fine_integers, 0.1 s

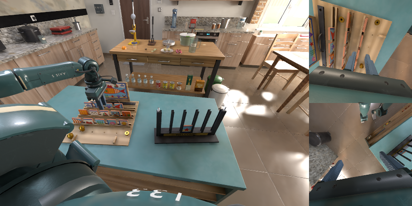R 320 -240 418, 0 0 -100, 0 100 0, 110. L 337 529 168, 0 0 -100, -85 -52 0, 27. Base. Head 34 40. Camera 99 48 576, 63 43 -64, 56 -83 0
32002,-23986,41791,5,31416,1,11000,33675,52897,16786,-27410,15335,-23,2677,0,0,0,5991,7000

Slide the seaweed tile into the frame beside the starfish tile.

32007,-23956,41779,-5,31415,-7,11000,31752,56778,12386,-27309,15435,99,2677,0,-10,-1,5976,7001
